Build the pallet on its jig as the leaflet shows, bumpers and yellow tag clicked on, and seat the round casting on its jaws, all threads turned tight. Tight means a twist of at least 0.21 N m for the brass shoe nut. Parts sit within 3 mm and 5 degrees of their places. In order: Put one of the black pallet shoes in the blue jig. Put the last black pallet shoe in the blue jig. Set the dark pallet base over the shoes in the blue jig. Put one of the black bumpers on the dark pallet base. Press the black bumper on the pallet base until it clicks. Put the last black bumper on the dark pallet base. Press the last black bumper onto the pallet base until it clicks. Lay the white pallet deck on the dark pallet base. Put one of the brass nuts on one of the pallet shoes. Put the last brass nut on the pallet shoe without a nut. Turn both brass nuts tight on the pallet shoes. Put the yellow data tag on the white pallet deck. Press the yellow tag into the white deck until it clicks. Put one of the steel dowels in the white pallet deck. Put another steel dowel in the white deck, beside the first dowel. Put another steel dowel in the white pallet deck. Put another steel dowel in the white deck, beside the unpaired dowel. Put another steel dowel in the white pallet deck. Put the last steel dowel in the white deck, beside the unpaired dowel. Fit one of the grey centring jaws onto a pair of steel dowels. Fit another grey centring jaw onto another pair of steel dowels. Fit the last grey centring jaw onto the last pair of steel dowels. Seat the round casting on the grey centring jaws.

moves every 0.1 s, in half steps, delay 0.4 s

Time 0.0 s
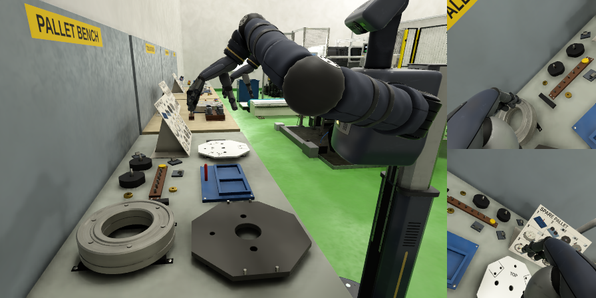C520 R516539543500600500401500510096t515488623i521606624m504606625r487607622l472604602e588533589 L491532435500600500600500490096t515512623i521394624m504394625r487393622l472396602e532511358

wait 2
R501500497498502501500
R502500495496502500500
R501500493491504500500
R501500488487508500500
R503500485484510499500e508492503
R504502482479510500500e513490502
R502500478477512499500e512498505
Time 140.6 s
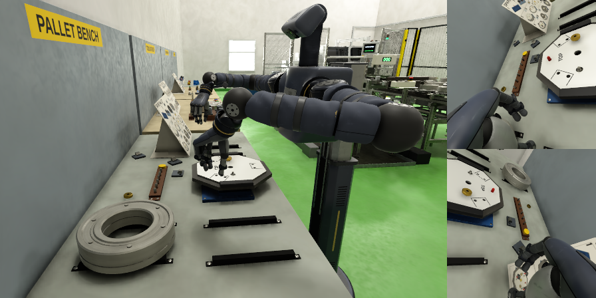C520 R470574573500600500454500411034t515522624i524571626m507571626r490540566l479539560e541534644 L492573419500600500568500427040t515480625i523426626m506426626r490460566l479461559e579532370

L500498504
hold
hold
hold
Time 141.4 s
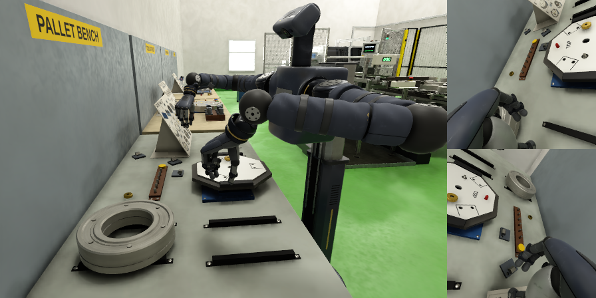C520 R457573557500600499465499406034t515522624i524571626m507571626r490540566l479539560e519533636 L496573407500600500577500436040t515480625i523426626m506426626r490460566l479461559e589532369

R463522420500516500500
R458524411500522500500
R455524406501526502500
R456524403501528502500
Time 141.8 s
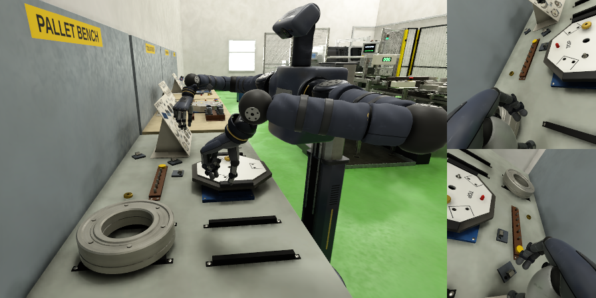C520 R455575552500600499462500408044t515517624i524577626m507577626r490540566l479539560e515536633 L496573407500600500577500436040t515480625i523426626m506426626r490460566l479461559e589532369

R457526405501530502500
R455526406501532502500
R454526404499534503500e439520410
R454526404499534503500
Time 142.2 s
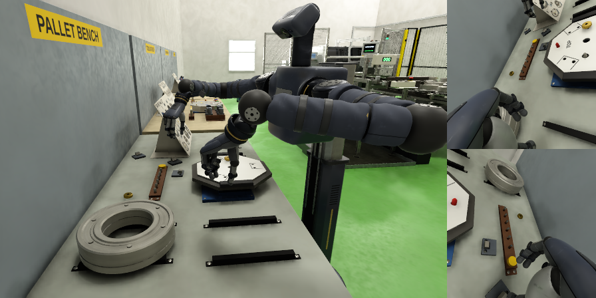C520 R446580533501600500448500415048t515515624i524578626m507578626r490540566l479539560e499544621 L496573407500600500577500436040t515480625i523426626m506426626r490460566l479461559e589532369

R455526406501534502500
R456526403501534502500
R454526404501532502500
R455526406501530502500
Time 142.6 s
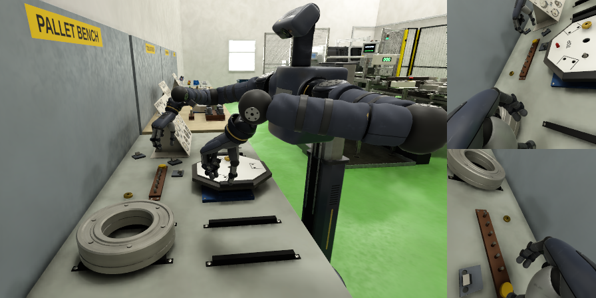C520 R437586512501600500429500429048t515515624i524578626m507578626r490540566l479539560e484550603 L496573407500600500577500436040t515480625i523426626m506426626r490460566l479461559e589532369

R455526406501528502500
R455526406499526503500
R459526413499524503500e499494386
R464522422501520502500
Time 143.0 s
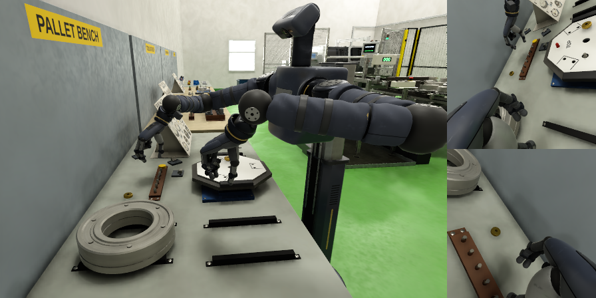C520 R427592491501600500414501449048t515515624i524578626m507578626r490540566l479539560e475554579 L496573407500600500577500436040t515480625i523426626m506426626r490460566l479461559e589532369

R470516439501512502500
R479512459498508501500
R487506480
R494502492
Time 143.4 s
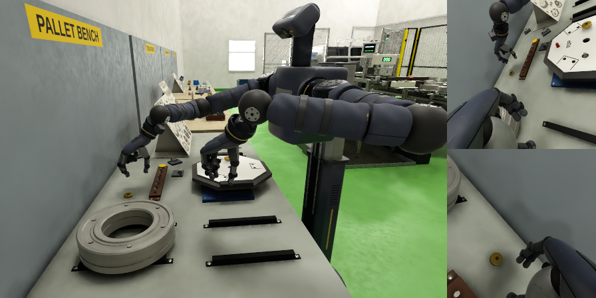C520 R418598470501600500406501467048t515515624i524578626m507578626r490540566l479539560e473554553 L496573407500600500577500436040t515480625i523426626m506426626r490460566l479461559e589532369

hold
hold
hold
R501508502
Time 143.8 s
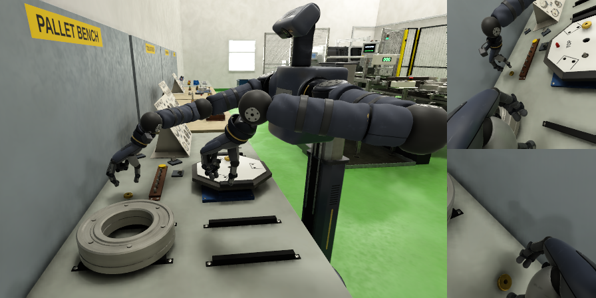C520 R413600460501600500404501473048t515515624i524578626m507578626r490540566l479539560e475553538 L496573407500600500577500436040t515480625i523426626m506426626r490460566l479461559e589532369

R502516504
R502530504501502502500
R504540503
R503542501
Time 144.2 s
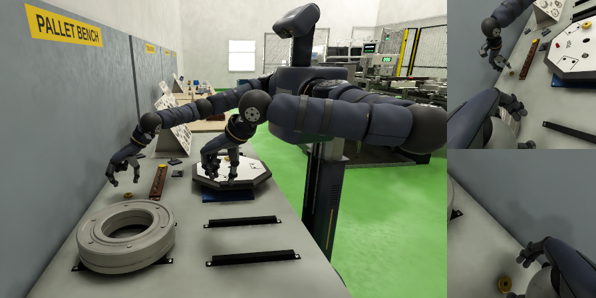C520 R413601460500600500404500473048t515515624i524578626m507578626r490540566l479539560e476553538 L496573407500600500577500436040t515480625i523426626m506426626r490460566l479461559e589532369

R500534500
R500524500
R501514502
hold
